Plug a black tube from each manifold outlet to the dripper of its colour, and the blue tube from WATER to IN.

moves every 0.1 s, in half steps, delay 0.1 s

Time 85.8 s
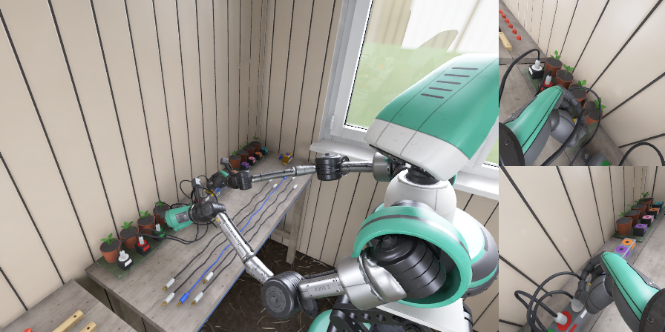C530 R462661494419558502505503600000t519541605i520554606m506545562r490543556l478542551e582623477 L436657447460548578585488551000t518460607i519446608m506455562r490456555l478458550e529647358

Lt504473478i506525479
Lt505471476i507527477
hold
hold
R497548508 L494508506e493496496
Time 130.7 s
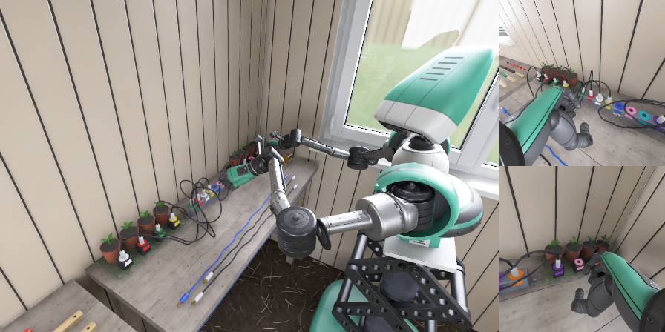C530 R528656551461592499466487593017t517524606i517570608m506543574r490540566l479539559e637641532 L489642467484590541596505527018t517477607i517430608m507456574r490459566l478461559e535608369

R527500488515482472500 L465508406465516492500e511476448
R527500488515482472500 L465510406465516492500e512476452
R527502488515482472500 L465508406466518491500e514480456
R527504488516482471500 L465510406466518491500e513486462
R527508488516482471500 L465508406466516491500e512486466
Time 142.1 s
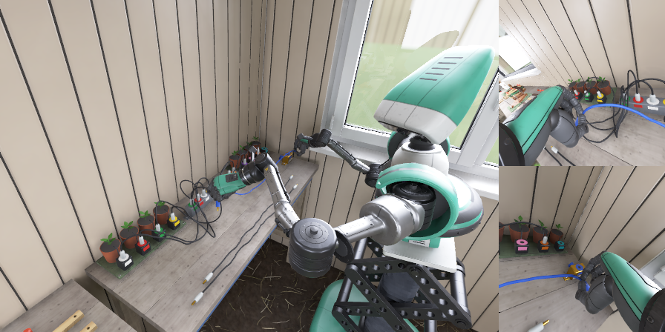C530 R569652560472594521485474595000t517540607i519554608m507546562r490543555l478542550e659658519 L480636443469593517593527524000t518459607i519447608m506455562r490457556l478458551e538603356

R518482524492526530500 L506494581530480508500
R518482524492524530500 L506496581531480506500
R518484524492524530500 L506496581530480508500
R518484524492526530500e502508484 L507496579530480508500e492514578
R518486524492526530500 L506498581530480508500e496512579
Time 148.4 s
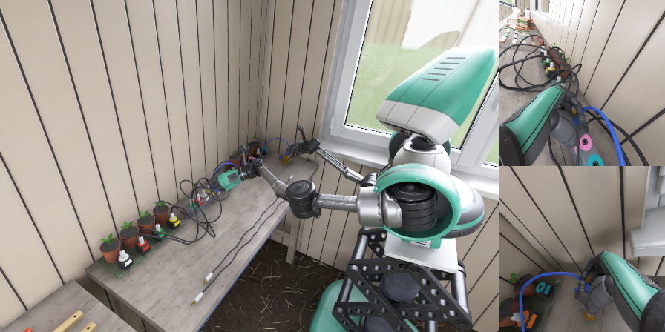C530 R561662589429558540554509583000t518539605i519554606m507544567r490541559l478541553e649663507 L468661504436558551566506575000t518460605i519446606m506455567r490458559l478459553e548622422

R524488485t499492503i499505502m499501505r500500502e523504492 L523488478t499506502i498493503r500499503l500500502
R537486470502494493500t500495501i500504501m500500502r500500502 L538480458497502500500t500504500i498490502r500500502
R539484463505488485500t500495500i500505500m500500501 L546470447496504499500t500505498i498489500l500500502e463496422
R528488462506482477500 L549456439490508496500i499495499e462484412
R512492466506478472500i499502500m500500501r500500501 L549444433483512494500e465476409
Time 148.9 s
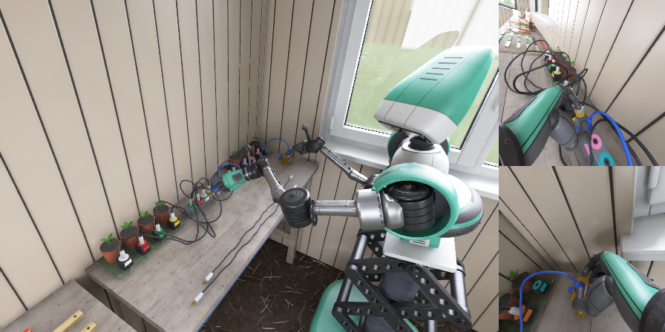C530 R567659584431561538552506585014t517526607i518568608m506543574r490540565l479540559e655665505 L474657497437559551567507574015t517473607i517430608m506456574r490460566l478460558e542622410

R501492472508476470500 L541438427477516494500i500502500l501500501e469470408
R498494472508476470500 L535444424473518492500e475468410
R496492473508476470500 L524456424472520491500i500501500e482466415
R496492473506476469500 L515468427469522491500l500501501
R495492474506476469500 L506480428469522491500
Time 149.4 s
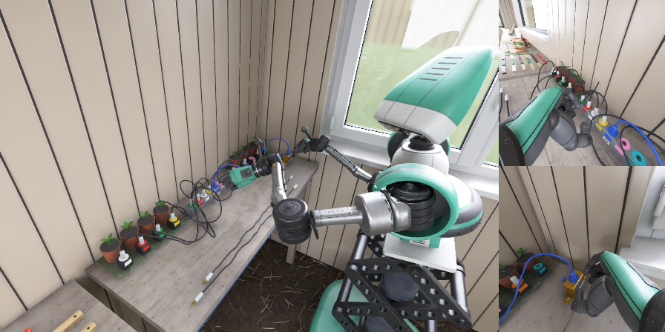C530 R569658576441575529533489594017t517524607i517570608m506543574r490540566l479540559e660663510 L485644479448572546577516562018t517476606i517429608m506456574r490460566l479460559e535615388

R495494474505476470500 L501490432468522490500
R495492474506476472500 L497496436468522490500
R496492473508476470500 L494498439469522491500
R495496472508476470500 L491502439470522490500
R495496472508476470500 L490506440470522490500e509476449
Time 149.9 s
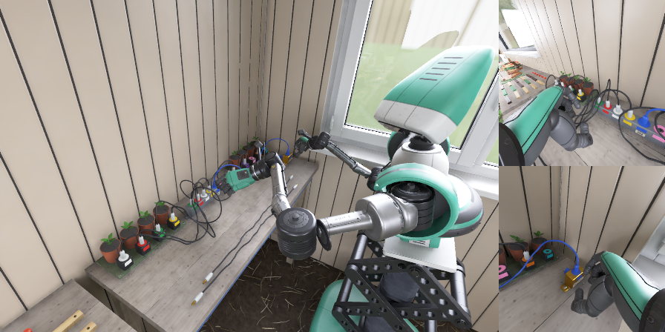C530 R568656569457587523508478597017t517524607i517570608m506543574r490540566l479540559e660660516 L485641462462586533588524541018t517476606i517430608m506456574r490460566l478461560e535609371

R495498474508476470500 L488506442469522491500
R495498474506476469500 L490506443469522491500
R495502472505478470500 L490508443469522491500
R495502472506478472500 L488508442469522491500
R495504472508476470500 L488508442469522491500
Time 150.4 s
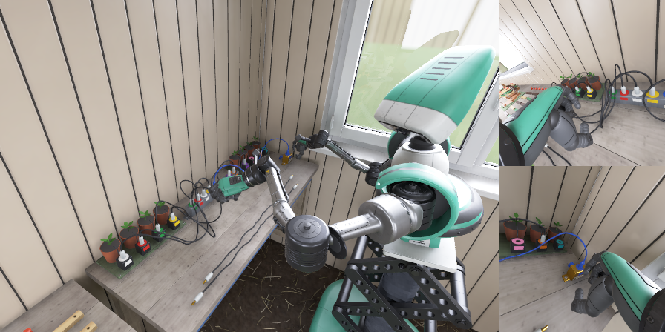C530 R567656561479595522479474594017t517524607i517570608m506543574r490540566l479540559e658656522 L483644445475596513596524514018t517476606i517430608m506456574r490460566l478461560e538604357

R495504474508476470500 L488508442470522490500
R495508474506476469500 L488508445470522490500
R493510473505476470500 L487510443469522491500
R493512473506476472500e488484517 L488512442469522491500
R495512472508476470500 L490514440469522491500
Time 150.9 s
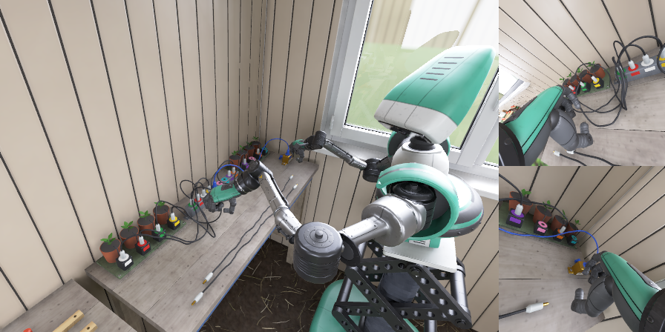C530 R567657555497597524456477587017t517524607i517570608m506543574r490540566l479540559e656653525 L480646431483598493598517491018t517476606i517430608m506456574r490460566l478461560e541602350

R496514473508476470500 L491516442469522491500
R495518472506476472500 L493520443469522491500e512492480
R493520473506476472500 L493524440469522491500e513490479
R493520473506478469500 L493526440470522492500
R493520473506478469500 L494534439470522492500
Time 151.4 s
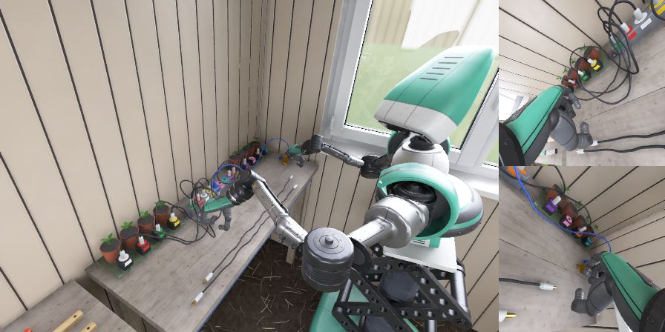C530 R566661548516593532434486574017t517524607i517570608m506543574r490540566l479540559e653650528 L478650415487594469595504469018t517476606i517430608m506456574r490460566l478461560e545600344

R495520472508476470500 L497542439469522491500
R495520472506476472500 L498550438469522491500
R496520473506476472500 L500552439472520491500
R495516477505480476500 L501550446475518491500
R496512482505486482500 L502538459480514494500
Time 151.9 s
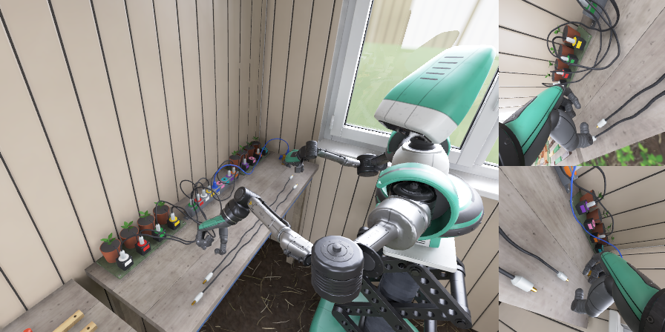C530 R565666541533584544417504556017t517524607i517570608m506543574r490540566l479540559e647649528 L477662397485583446586484452018t517476606i517430608m506456574r490460566l478461560e549601339

R499508490502492490500 L502522476489508497500
hold
R500500500
R500498500500500500500
hold
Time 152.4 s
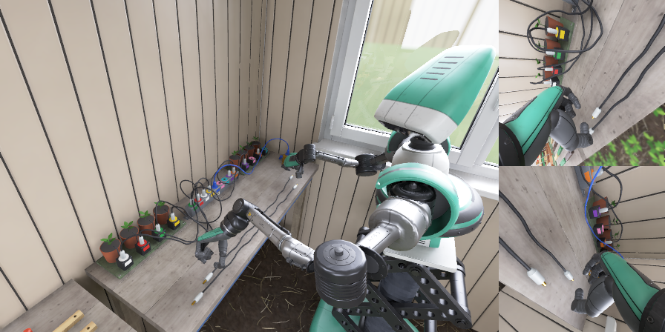C530 R565668540536581546415508552017t517524607i517570608m506543574r490540566l479540559e646649528 L477666392484579441583479449018t517476606i517430608m506456574r490460566l478461560e549602338

hold
hold
L500498503
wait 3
R492516497500496500500t500505500i500495500 L503516506500492500500t500496501i501505500
R483536494500494500500t500508498i501492497m500500499r500500499 L507534510500484500500
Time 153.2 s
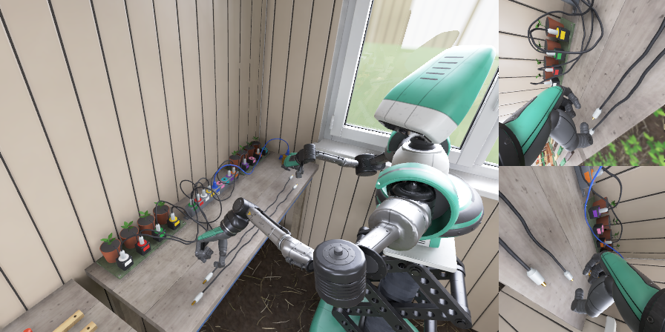C530 R565668540536581546415508552017t517524607i517570608m506543574r490540566l479540559e646649528 L477666393484579441584479449018t517476606i517430608m506456574r490460566l478461560e548602339

R479552493500492500500t500501500i500498500m500501500r500499500 L508550514500480500500t500496500i500505500
R479554495500492500500t500501499i500496499m500501500r500500499 L505552511500480500500i500502500
R487542498500494500500t501511495i502488494m500500498r500501498l500500498 L503542509t500501500
R496528499t500502500i500498500m500499500r500500501l500499500 L503528503t500497499i501506498m500500499r500500499l501500499
R500514497t500500501i500500501r500500501 L499512501501502504500t500499500i500502500m499500500
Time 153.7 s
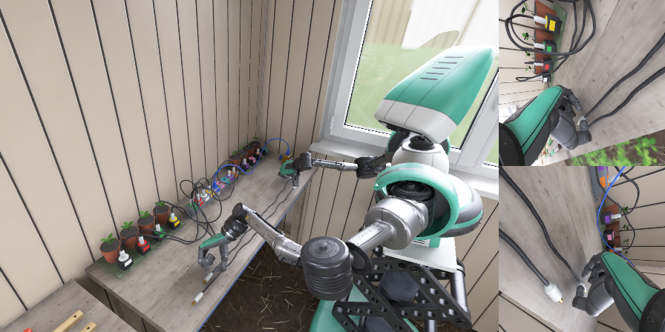C530 R560679539534581548412509547005t517532605i518560605m506544573r490540565l479540559e646651526 L478677396493580440590479461011t517472606i518435608m507456574r490460566l478461560e545606345

Rt500502500i500498501m500500498r500500498l500500498 L497506503503508509500t500496500i500502500
R500506500t501509496i501493498m500500497l501500497 L494504503505518514500t501496499i501504499m500500499
Rt500499501i499504503m500500501r500500501l500500501 L494506503508524517500t501488495i502511495m500500497r500499498l500499498
Rr500500502l500500502 L499506501507518513500t502483492i503515492r500500497l500500497
Rt499494503i498509505r500500502l500500502 L500502500t500503502i499495503m500500502r500500501l500500501
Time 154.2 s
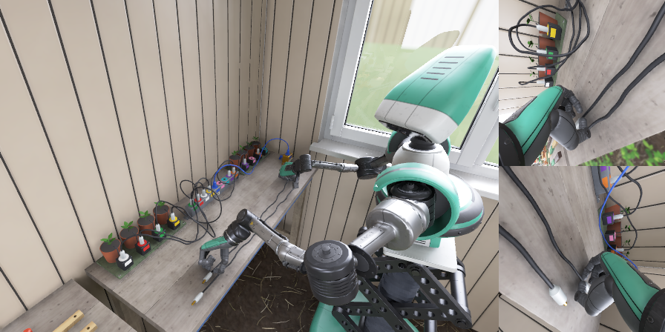C530 R560680538533581548412508547000t518536604i519556604m506543573r490540565l479539558e646651525 L477679396477581445586490450000t518462603i519446604m506457571r490460564l479461558e548606340

Rt500498501i498509505m500501501l500500501 Li498491505m500500502l500500502
Rt500502501i499502504 Lt500502501i500499502m500500502
R500508503t500505500i500498503 Lt501488494i502512495m500500499r500499498l500500499
Lt503477485i505522486m500500497r500500497l501500497
Rt500504500i500497502 Lt504475482i506523482m500500497r500500497
